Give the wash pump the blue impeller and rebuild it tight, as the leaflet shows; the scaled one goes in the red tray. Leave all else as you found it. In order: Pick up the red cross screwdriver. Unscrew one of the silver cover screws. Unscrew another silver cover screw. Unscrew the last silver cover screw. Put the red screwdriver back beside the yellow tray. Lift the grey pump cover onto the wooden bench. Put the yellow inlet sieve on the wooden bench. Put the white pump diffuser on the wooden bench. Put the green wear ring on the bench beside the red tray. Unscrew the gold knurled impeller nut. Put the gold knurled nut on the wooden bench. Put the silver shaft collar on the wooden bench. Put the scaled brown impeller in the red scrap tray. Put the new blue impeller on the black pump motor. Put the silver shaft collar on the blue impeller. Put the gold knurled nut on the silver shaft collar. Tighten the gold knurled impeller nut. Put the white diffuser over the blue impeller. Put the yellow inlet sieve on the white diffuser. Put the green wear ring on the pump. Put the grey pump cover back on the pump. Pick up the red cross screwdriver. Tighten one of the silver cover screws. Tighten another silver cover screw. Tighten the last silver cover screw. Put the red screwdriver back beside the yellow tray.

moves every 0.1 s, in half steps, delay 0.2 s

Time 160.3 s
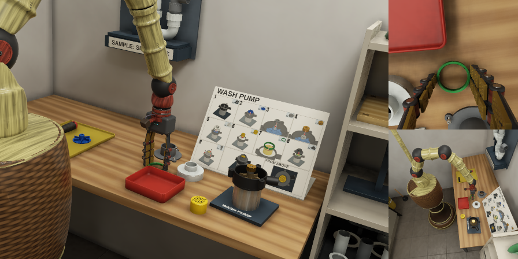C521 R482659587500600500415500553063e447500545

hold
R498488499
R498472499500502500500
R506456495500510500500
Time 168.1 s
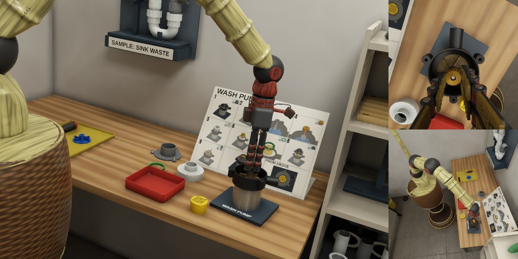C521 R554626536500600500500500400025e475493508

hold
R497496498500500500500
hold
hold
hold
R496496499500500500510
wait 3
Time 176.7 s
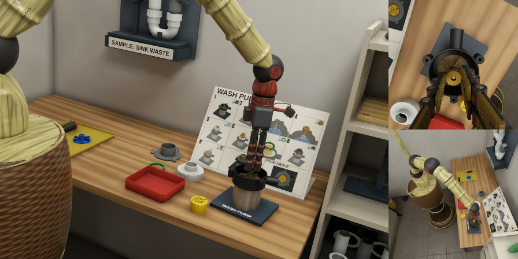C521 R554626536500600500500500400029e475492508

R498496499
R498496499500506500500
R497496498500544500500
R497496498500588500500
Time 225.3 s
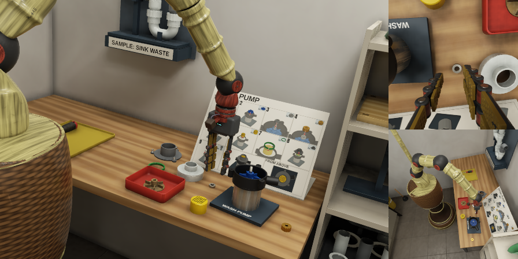C521 R531647563500600500416500553036e469499525

hold
hold
R499496497
hold
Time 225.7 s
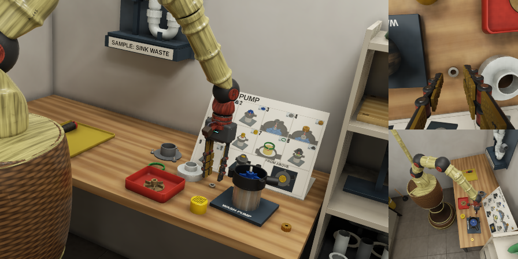C521 R530651563500600500415500553036e471503527

hold
R496512499
R496528499
R496536499
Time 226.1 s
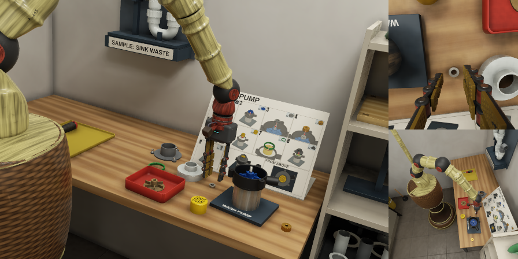C521 R530652563500600500415500553036e471503526

R497528501
R496514499
hold
hold
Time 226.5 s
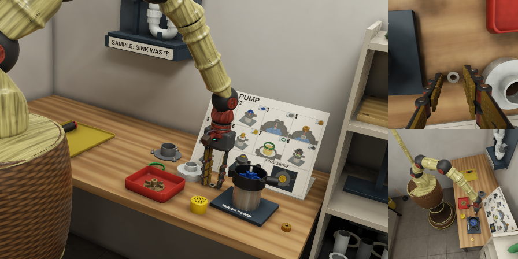C521 R530659563500600500415500553036e472508528

hold
hold
R498498499500500500481
hold
hold
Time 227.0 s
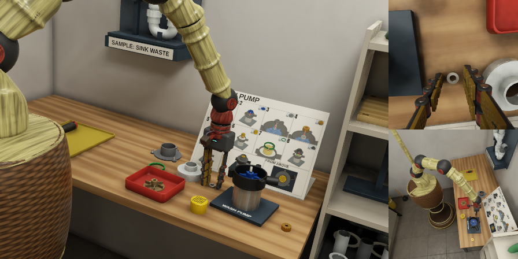C521 R530659563500600500415500553036e473509528

hold
hold
hold
hold
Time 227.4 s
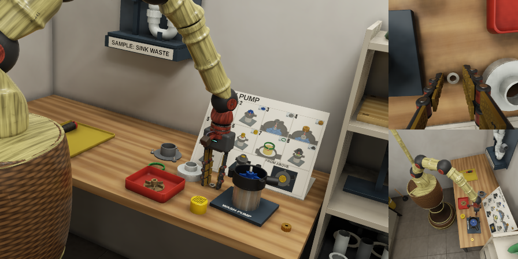C521 R530659563500600500415500553031e473509528

hold
R498486499
R498468499
R501450496
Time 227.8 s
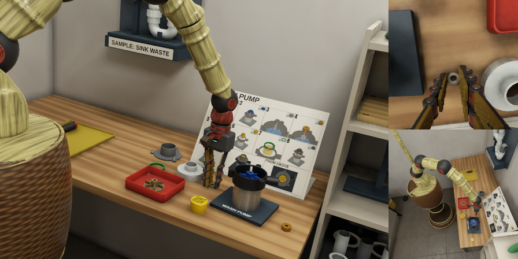C521 R530659563500600500415500553020e473509528

R502440494
R508424488
R515404481
R521390473
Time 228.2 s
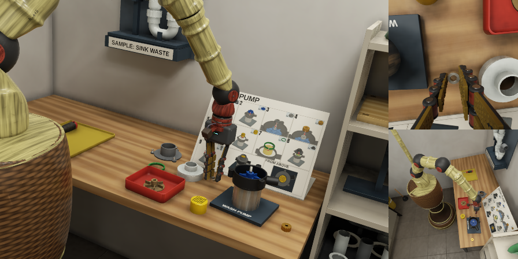C521 R530651563500600500415500553020e471503526

R526384467
R540400452
R561432430
R572468416
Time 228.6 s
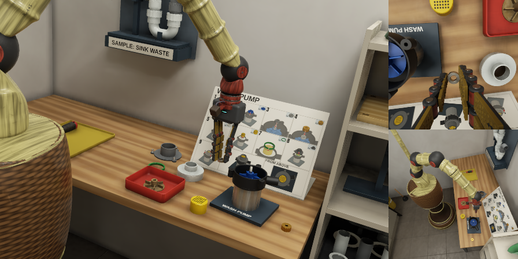C521 R535630558500600501415500553020e466490520

R571488418
R555496434
R536496455
R520494475
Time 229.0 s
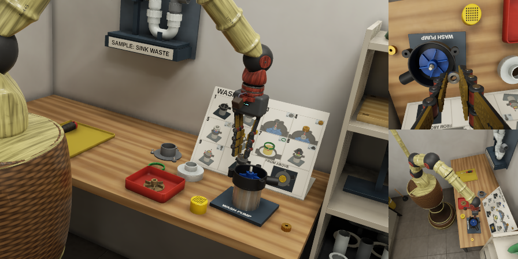C521 R549621542499600501415499553020e471488510

R505496489
hold
hold
R497498498
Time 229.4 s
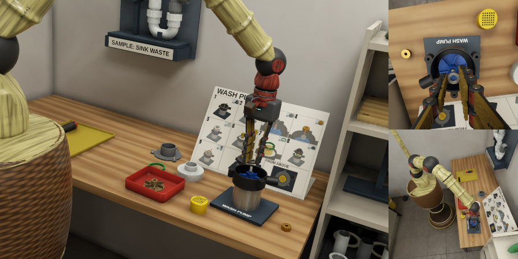C521 R554621536500600500415499553020e474490507

R498502496
R498506496
R497508498
R498508499
